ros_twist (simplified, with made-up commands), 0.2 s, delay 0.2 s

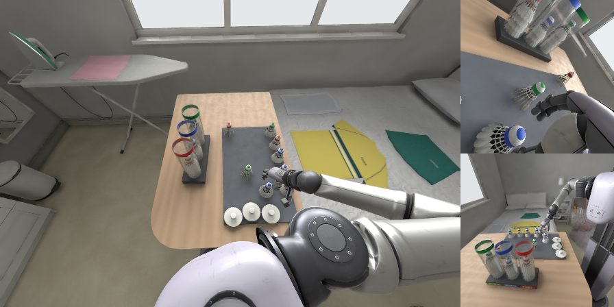R 285 -274 117, 0 0 -100, 96 29 0, 50, tips 12 8 105, 20 70 106, 6 71 106, -9 34 55. Base. Head -21 57. Camera 114 -27 735, 50 -19 -84, -36 -93 0

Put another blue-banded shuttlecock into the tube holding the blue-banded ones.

twist: {linear: {x: -0.002, y: 0.000, z: -0.085}, angular: {x: 0.00, y: 0.00, z: 0.00}}
gripper: {position: 0.043}
thumb: {thumb_x: 0.000, thumb_y: 0.000, thumb_z: 0.000}
index: {index_x: 0.000, index_y: 0.000, index_z: 0.000}
middle: {middle_x: 0.000, middle_y: 0.000, middle_z: 0.000}
ring: {ring_x: 0.000, ring_y: 0.000, ring_z: 0.000}
cmd_vel: {linear: {x: 0.000, y: 0.000}, angular: {z: 0.00}}
head: {pan: 0.00, tilt: 0.00}
